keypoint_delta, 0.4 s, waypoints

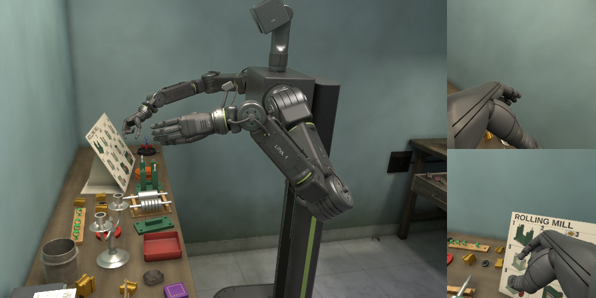R -362 467 1438, 7 78 -62, -99 1 -11, 18, tips 12 18 104, 13 60 105, 5 37 62, -8 34 56, -18 33 50. L -119 246 863, -73 31 61, 64 -1 77, 81, tips 13 10 103, 18 -89 104, 3 -89 105, -11 -90 102, -24 -88 86. Base. Camera 689, 2 33 94, 100 -5 0

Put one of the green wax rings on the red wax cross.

R498503510495499497504499498t500500500i499500500m500500500r500500500l500500499 L497496511500503500500502500 B516535528
